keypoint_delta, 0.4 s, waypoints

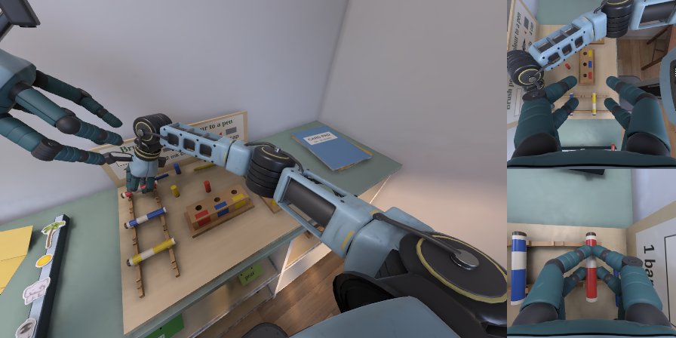R -359 400 365, -52 85 -11, -50 -20 84, 0, tips 19 -5 131, 19 8 131, -19 14 131, -19 -15 131. L -216 133 216, 49 82 29, 51 0 -86, 39, tips 19 28 131, 19 -28 131, -19 -28 131, -19 28 131. Base. Camera 469, 0 67 75, 100 0 0

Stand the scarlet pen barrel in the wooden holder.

R536459514492483459508500464t500503499i500496498m500494499r500505498 L500500500500500499500500499t500500500i500500500m500500500r500500500 B500500500
